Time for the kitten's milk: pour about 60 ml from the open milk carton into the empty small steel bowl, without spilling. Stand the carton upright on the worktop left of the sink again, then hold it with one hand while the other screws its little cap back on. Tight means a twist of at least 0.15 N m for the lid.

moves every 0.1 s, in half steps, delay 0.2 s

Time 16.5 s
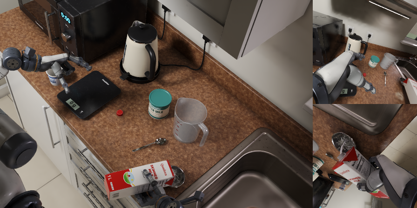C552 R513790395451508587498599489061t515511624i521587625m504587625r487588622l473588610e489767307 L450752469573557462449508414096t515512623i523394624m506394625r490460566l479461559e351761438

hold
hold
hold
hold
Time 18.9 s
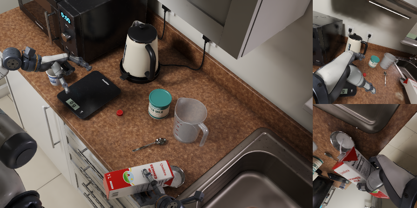C552 R513789395451508587496599489061t516511624i521587625m504587625r487588622l473588610e490767307 L450752469573557462449508414096t515512623i523394624m506394625r490460566l479461559e351761438

hold
R500498500
hold
R500504500503500491500
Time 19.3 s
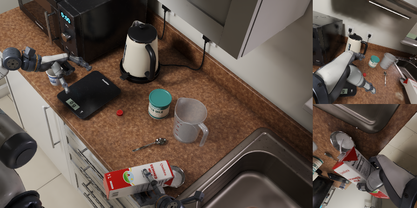C552 R513789395451508587496599489061t516511624i521587625m504587625r487588622l473588610e490767307 L450752469573557462449508414096t515512623i523394624m506394625r490460566l479461559e351761438

R500510500505500481500
R500504500507500479500
R500494500507500479500
R502492500505500483500
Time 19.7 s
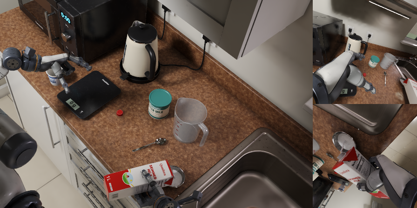C552 R513791395452510587506599492061t516511624i521586625m504587625r487588622l473588610e488768305 L450752469573557462449508414096t515512623i523394624m506394625r490460566l479461559e351761438

R502492500504500487500
R500494500503500493500
hold
hold
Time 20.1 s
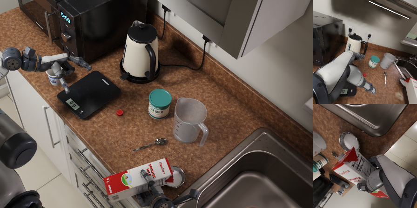C552 R513789395453512587517598495061t515511624i521586625m504587625r487588622l473588610e487767302 L450752469573557462449508414096t515512623i523394624m506394625r490460566l479461559e351761438

Ri499484499m500490499r500497500
hold
hold
R500496500500500498500 Lt500496501i500506501m500505500
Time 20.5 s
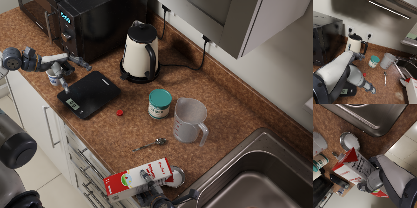C552 R513789395453512587517598495061t514511624i521586625m504587626r487589622l473588610e487768302 L450752469573557462449508414096t515512623i523394624m506394625r490460566l479461559e351761438

R502490502503500491500 Lt500488501i500515501m500512500
R504478501506500485500 Li501514501m500512500
R506470501507500479500 Lt500487500i501511500m500512500
R511464502509500470500 Lt500488500i500511500m500512500
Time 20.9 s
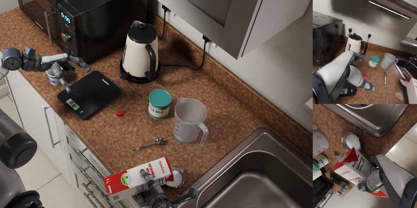C552 R514787395454514588523597497061t514511624i521586625m504587626r487589622l473588610e487767301 L450752469573557462449508414081t515502624i523408626m506404625r490460566l479461559e351761438

R509462503511500468500 Lt500487500i500511500m500512500
R501462508513500467500 L504502501502502502500t500488500i500509500m500512500
R492466513513498467500 L511506502507504505500t500488499i500504499m500505499r500500499
R483468521513496467500 L519514505511510508500t500498500i500502500m501504500r499500500
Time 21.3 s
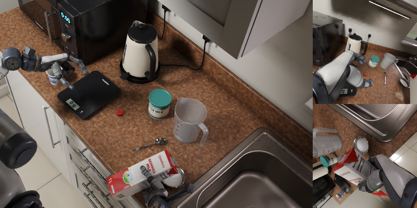C552 R515779396457518589547588505061t513510624i521586625m504587626r487589622l473588610e485766298 L451753469572558462448508415053t515488624i524420626m506419625r490460566l479461559e351761438

R474468527513494467500 L527520506516514512500t500491499i499507499m500506499r500500499
R469470531515494467500 L534526509521518515500t502478495i499514498m500513497r500500497l500500498
R465470534515494469500 L540528508523520518500t500502500i500499500m500499500r500500501l500499500
R465472536515492469500 L542530507524522520500m500495501r500500501l500500501
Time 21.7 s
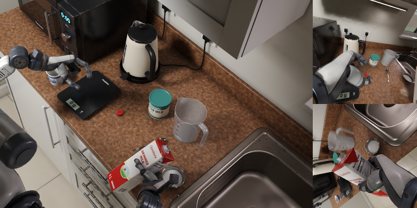C552 R510773402459520589568572516061t512510624i521586625m504587626r487589622l473588610e483768298 L456757471562568462439513422032t516475623i523429624m506427624r490460565l479461559e355758444

R464474538515492467500 L542530507526522520500
R462480539515494469500 L540530508525520518500
R458484541517494469500 L542532507525520518500
R457494546515492469500 L542532507523522518500
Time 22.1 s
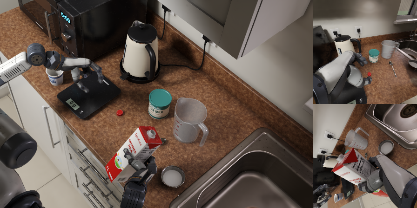C552 R502767410459520589582550527061t512510624i521586625m504587626r487589622l473588610e479773302 L464765472545583467425515436046t515483624i524423625m506423625r490460566l479461560e367756450

R457500550515492467500 L542532507523522518500
R456506552515494467500 L542530507525520518500
R454512552515494469500 L541530505525520518500
R457520550514494471500 L539532506525522518500
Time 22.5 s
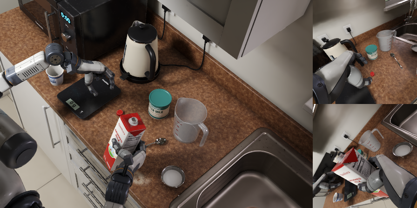C552 R492767421459520589590524536061t513510624i520586625m504587626r487589622l473588610e472779309 L473773475527594477413514453046t515484624i524423625m506423625r490460566l479461560e380755453

R461528547512494474500 L541538505525522518500
R473534531509496480500 L541546505523520518500
R486534514505498491500 L539554504523520516500
R495526505 L529566503518514511500
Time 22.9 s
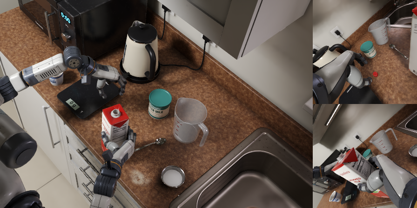C552 R484773431459520589591503541061t514510624i520586625m504587626r487588622l473588610e465783315 L481781476510599492405507470046t515484624i524423625m506423625r490460566l479461560e392753453

R500518500500500500500t502525497 L516572501511508506500
R502510500 L506556501505504503500
R500506498 L502536500
L500514500
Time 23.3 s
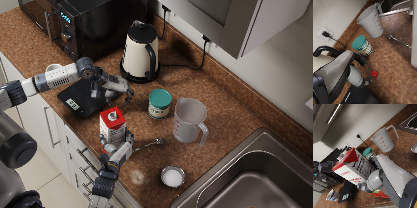C552 R484778432459520589591502542061t513510624i520585625m504586626r487588622l473588610e464784314 L485795477503600501402503479046t515484624i524423625m506423625r490460566l479461560e398756450

R500500500
Rt502526496
hold
hold
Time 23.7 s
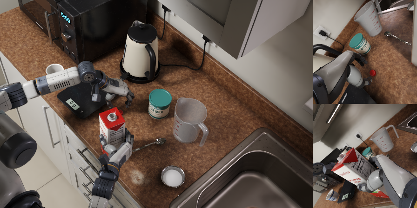C552 R484778431459520589591502542061t513510624i520585625m504586626r487588622l473588610e464784314 L486797477503600501402504479046t515484624i524423625m506423625r490460566l479461560e398756450

R500502500500500498500
R500506500
hold
Rt500525496i500486499
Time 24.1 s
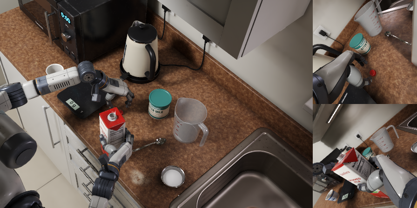C552 R484779431459520589591501542061t514510624i520585625m504586626r487588622l473588610e464784314 L485797477504600501402504478046t515484624i524423625m506423625r490460566l479461560e398756450

R500504500 L500502500
hold
hold
Rt498525496 L500506502
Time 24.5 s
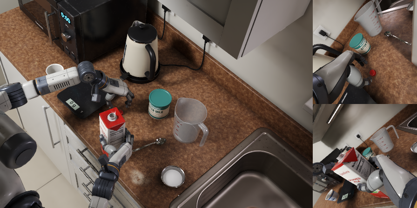C552 R484779431459520589591501542061t514510624i521585625m504586626r487588622l473588610e464784314 L485797477504600501402504478046t515484624i524423625m506423625r490460566l479461560e398756450

L502514502
L502524502
L503530504
L503534504
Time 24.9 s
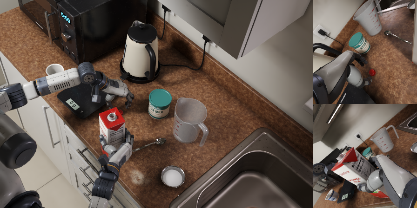C552 R484779431459520589591501542061t514510624i521585625m504586626r487588622l473588610e464784314 L486800477503600501402504478046t515484624i524423625m506423625r490460566l479461560e398757449

L502534502
L502528502
L500520500
L500514500
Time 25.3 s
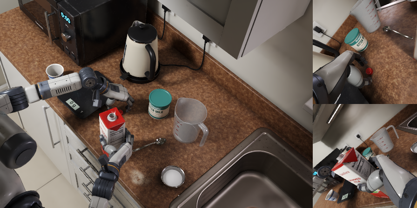C552 R484779431459520589591501542061t513510624i521585625m504586626r487588622l473588610e464784314 L486807478503600501402504479046t515484624i524423625m506423625r490460566l479461560e400759448

R500504500 L500510500
L500506500
L500508500
Lt500499500
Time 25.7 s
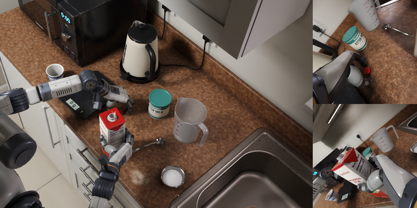C552 R484779431459520589591501542061t513510624i521585625m504586626r487588622l473588610e464783314 L486809478504600501402504478047t515485624i524423625m506423625r490460566l479461560e400759447

Lt500498501
hold
hold
L498504500t500494500i500505500m500504500
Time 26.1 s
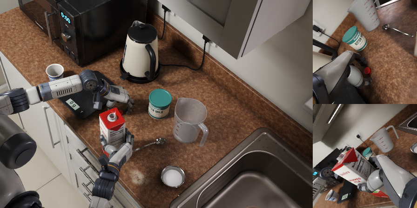C552 R484779431459520589591501542061t513510624i521585625m504586626r487588622l473588610e464783314 L486809478503600501402504478047t515485625i524423625m506423625r490460566l479461560e400759447

Rt498526496r501498500 L498500498
Li500505500m500504500
Lt500495499i500504500m500504500
L500500502t500495500i500504500m500504500
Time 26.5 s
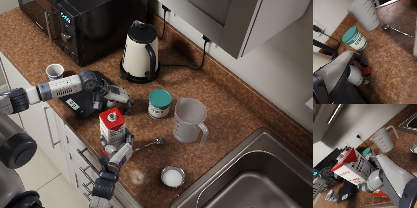C552 R484779431459520589591501542061t513510624i521585625m504586626r488588622l473588610e464784314 L486809478503600501402503479038t515480625i524428625m506426625r490460566l479461560e400760447

L500502502i500504500m500504500
Lt500496500i500504500m500504500
Lt500495500i500504500m500504500
Lt500495500i500504500m500504500
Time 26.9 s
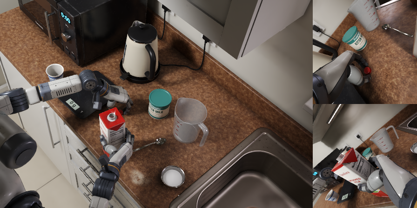C552 R484778431459520589591501542061t512510624i521585625m504586626r488588622l473588610e464784314 L486809478503600501402504478029t515476625i524432625m506431625r490460566l479461560e400760447

Lt500495500i500505500m500504500
Lt500499500i501500500m500504500
Li500499500m500504501
Lt500495499i499502500m501500500
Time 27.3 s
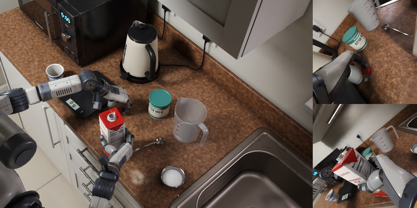C552 R484778431459520589591501542061t512510624i521585625m504586626r488588622l473588610e464783314 L486809478503600501402504479023t515473625i524436626m506436625r490460566l479461560e400759447

Lt501491498i499505499m500502499r500500499l500499499
Lt501486496i499507498m500504497r500500497l501500497
L500498500t501489497
Rt500525496m501491499r499498500 L500492500r500500497l501499497
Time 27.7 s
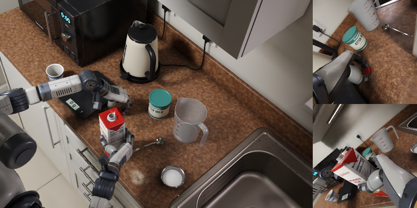C552 R484778431459520589591501542061t512510624i521585625m504586626r488588622l473588610e464784314 L486809478503600501402504479021t515472624i524436626m506436625r490460565l479461559e400760447

L500480502r500500497l501500497
L502468502t501489498r500500497l501500498
L502450498500496500500r500500497l500500498
L499434494500490500500t501488497r500500497l500500498
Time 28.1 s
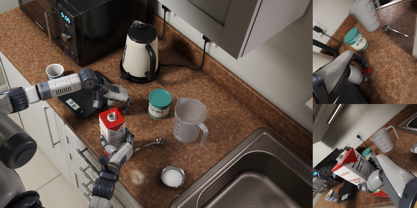C552 R484778431459520589591501542061t512510624i521585625m505586626r487588622l473588610e464784314 L486805478504600501402504478020t515472624i524436625m506436625r490460561l479461555e399758448

L498418490500484500500l500500498
L498408486500478500500t502488497r500499498l500499498
L499400484498470500500
L499398482498468500500
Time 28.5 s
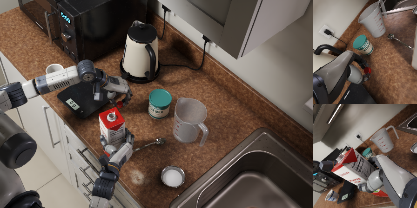C552 R484778431459520589591501542061t512510624i521585625m505586626r487589622l473588610e464783314 L486787476504600502406504467020t514471624i524436625m506436625r490460558l479460552e398755451

L498398478500466500500r499499499l500499499
L498398478500464500500
L498408476498464500500
L498414474498464502500r500498499
